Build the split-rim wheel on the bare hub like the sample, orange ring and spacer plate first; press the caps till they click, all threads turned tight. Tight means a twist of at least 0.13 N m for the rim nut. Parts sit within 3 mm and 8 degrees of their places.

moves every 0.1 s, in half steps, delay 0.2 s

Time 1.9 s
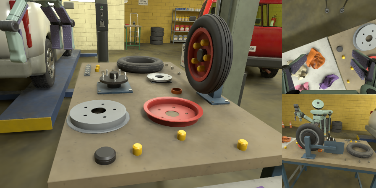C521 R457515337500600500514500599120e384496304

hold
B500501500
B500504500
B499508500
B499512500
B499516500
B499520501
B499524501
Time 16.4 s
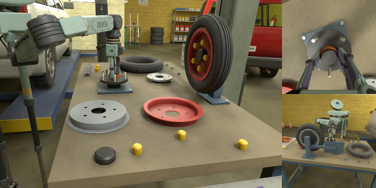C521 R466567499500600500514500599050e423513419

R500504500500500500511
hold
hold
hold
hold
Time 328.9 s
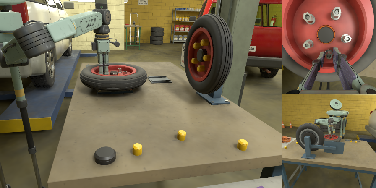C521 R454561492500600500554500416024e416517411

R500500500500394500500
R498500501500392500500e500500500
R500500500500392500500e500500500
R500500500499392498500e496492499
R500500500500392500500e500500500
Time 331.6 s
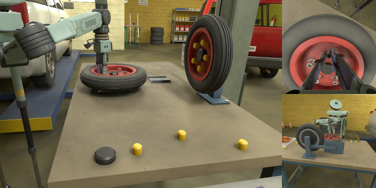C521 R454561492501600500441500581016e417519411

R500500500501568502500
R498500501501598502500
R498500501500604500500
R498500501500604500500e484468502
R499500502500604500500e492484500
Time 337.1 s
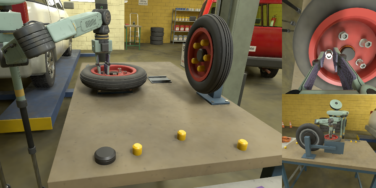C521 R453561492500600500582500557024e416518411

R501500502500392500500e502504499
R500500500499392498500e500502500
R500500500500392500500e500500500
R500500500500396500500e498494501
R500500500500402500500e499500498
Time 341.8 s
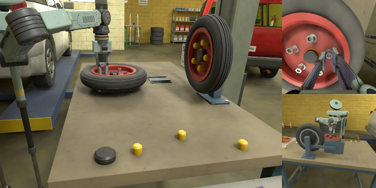C521 R454562492501600500404501472016e412508411

R498500501500510500500
hold
hold
R498500501500500500510
R498500501500500500509
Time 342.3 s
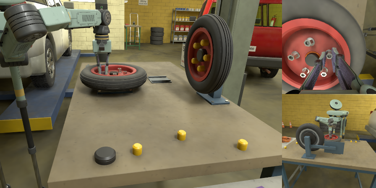C521 R454562492500600500401500485016e411506412

hold
hold
hold
hold
R500500500500486500500
R500500500500472500500
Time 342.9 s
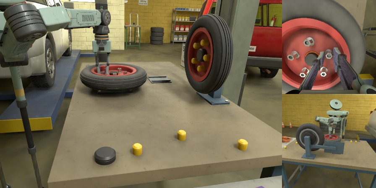C521 R453562492500600500401500485025e411506412

R502500499500468500500
R501500498500468500500
R499500498500468500500e507522496
R500500500500470500500
R500500500500480500500
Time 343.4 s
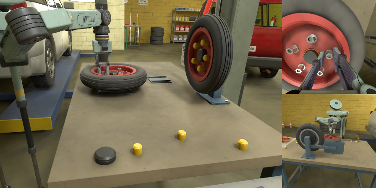C521 R454562491500600500407500463025e412508411

hold
hold
hold
R500500500500500500475
hold
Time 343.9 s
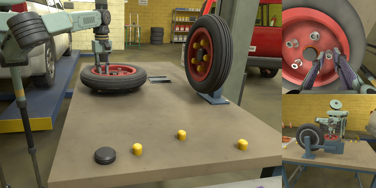C521 R454562491500600500413500450025e413511411

hold
hold
hold
hold
hold
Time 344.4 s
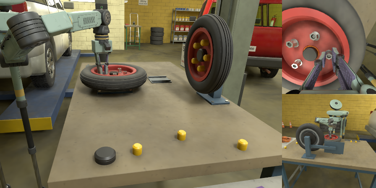C521 R454562491500600500413500450016e413511411

hold
R500500500500504500500
R500500500500512500500
R500500500500520500500
R500500500500522500500
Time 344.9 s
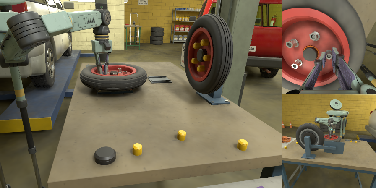C521 R454562491500600500413500451016e413511411

R500500500500518500500
R500500500500516500500
hold
hold
R501500502500506500510
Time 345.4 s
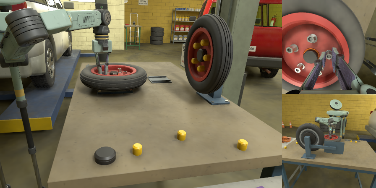C521 R454562491500600500407500464016e412509411

R501500502500504500509
hold
hold
hold
hold
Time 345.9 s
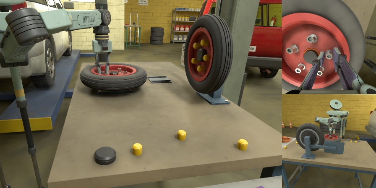C521 R454562491500600500406500466025e412509411

R501474502500496500500
R498446509500488500500
R488438532500480500500
R481446561500474500500
R477470583500472500500e544484556
R472494595500472500500e552492563
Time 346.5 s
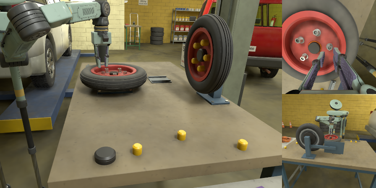C521 R452551496501600500410501456025e413505414

R470506595500472500500e560512569
R470506597500472500500e566526575
R473506599501472502500e557518582
R471506599502472501500e543502584
R471506599502472499500e536496586
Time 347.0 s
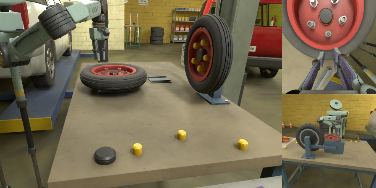C521 R444550522500600500425500433025e427505432

R472506595501474498500e530496587
R472506595500472500500e525498593
R472506595500472500500e521502594
R472506597502472499500
R471506599502472499500
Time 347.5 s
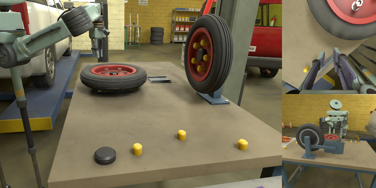C521 R437551549500600499446499416025e437505457

R472512597502472499500
R473524590502472499500
R479552568502472499500
R489574542502474499500
R495572520502476499500
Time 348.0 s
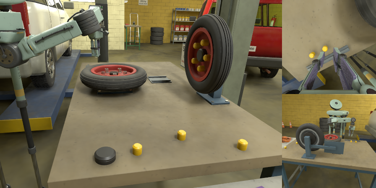C521 R429556574500600500470500405025e439506484

R500554506502480499500
R500528500
R501510498
R501502498
hold
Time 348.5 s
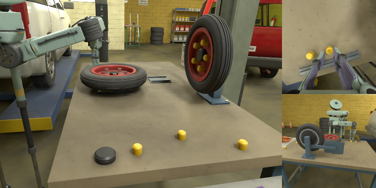C521 R428570578500600500486500401025e442514489

hold
R500516500500500500513
R498530499e506522500
R498530499
R500522500
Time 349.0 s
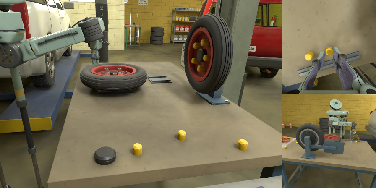C521 R428572578500600500486500401027e442515489

R500522500
R500520500
R500512500
R500504500
hold
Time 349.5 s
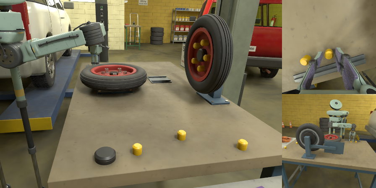C521 R428579578500600500486500401038e443519489

hold
R500500500501500502475
hold
hold
hold
hold
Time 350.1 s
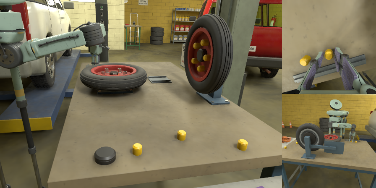C521 R428579578500600501486500401030e443519489

hold
hold
hold
hold
hold
